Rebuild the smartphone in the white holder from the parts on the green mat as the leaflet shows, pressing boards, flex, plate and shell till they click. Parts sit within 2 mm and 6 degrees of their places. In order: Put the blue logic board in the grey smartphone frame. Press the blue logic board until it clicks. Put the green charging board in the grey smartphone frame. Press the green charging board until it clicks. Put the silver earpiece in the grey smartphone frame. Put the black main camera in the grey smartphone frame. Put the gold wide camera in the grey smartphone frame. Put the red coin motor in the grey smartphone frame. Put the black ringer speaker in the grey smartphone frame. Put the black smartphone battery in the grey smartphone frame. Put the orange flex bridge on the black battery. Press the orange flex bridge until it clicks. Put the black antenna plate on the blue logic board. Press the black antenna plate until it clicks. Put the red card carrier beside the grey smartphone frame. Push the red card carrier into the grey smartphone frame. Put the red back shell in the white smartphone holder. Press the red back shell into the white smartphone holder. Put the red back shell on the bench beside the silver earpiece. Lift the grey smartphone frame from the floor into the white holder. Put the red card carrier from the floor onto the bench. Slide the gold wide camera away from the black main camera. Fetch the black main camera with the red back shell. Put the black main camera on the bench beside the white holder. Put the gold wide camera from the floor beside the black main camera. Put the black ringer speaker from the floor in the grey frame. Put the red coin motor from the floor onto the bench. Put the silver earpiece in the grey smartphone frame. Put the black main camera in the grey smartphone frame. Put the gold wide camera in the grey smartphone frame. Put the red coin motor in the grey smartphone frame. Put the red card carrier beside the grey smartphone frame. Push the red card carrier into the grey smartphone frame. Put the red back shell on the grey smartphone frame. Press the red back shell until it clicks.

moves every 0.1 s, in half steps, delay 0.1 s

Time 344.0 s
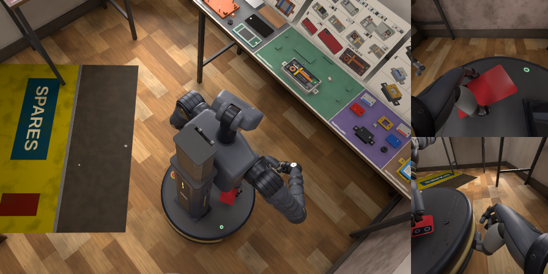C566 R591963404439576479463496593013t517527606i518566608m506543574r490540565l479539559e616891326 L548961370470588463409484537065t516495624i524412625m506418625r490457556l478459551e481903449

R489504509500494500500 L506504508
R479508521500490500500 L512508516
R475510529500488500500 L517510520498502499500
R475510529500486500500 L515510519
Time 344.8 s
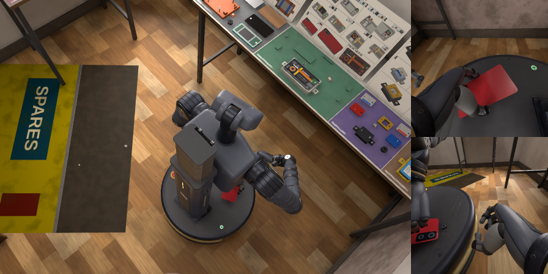C566 R584967412442577471451496587013t517527606i518566608m506543574r490540565l479539559e614895339 L552964375470588462409485538065t516495624i524412625m506418625r490457556l478459551e483902452

R487506515500494500500 L500504500
hold
hold
hold
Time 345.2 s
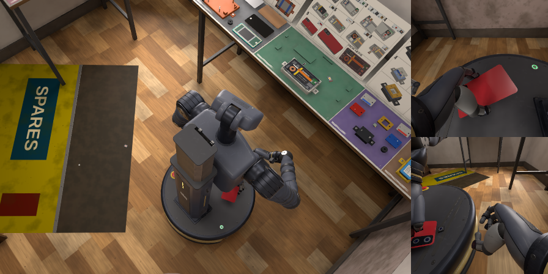C566 R581968415444577468447496584013t517527606i518566608m506543574r490540565l479539559e613896344 L552965375470588462409485538065t516495624i524412625m506418625r490457556l478459551e484902452

L500500503500502500500
L500500506500504500500
L499500510500506500500t500490500i499506500
L499500513500508500500e519494524
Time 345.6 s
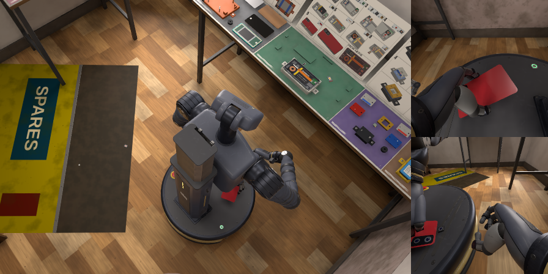C566 R581968415444577469447496585013t517527606i518566608m506543574r490540565l479539559e613896344 L552965375469588463409485540065t516495624i524412625m506418625r490457556l478459551e484902453

L501500517500510500500e523492528
L501500520500512500500e520492526
L501500520500514500500
L501500520499514502500
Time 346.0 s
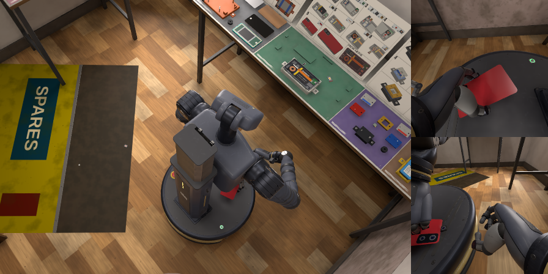C566 R581968415444577469447496585013t517527606i518566608m506543574r490540565l479539559e613896344 L552965379467588466413485547064t515495624i523412625m506418625r490457556l478459551e488901458

L501500520499512502500
L503500521500512500500
L504500520500514500500
L504500520500514500500
